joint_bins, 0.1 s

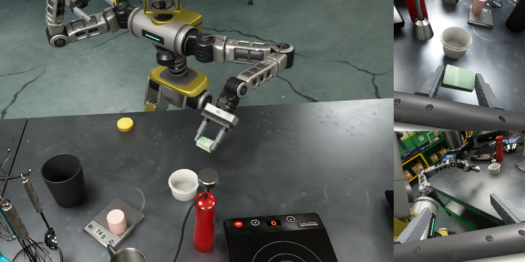R joints 76 33 -10 117 -59 88 12, 284 -87 1352, -5 94 -34, 99 0 -14, 110. L joints 81 114 -76 122 -94 41 12, 401 477 1105, 80 0 -61, -1 -100 0, 56. Torso joints 439. Camera 1143 988 2031, -58 -43 -70, -60 80 0

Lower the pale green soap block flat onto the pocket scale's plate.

128 128 128 128 128 128 128 255 126 110 134 119 117 134 141 110 128
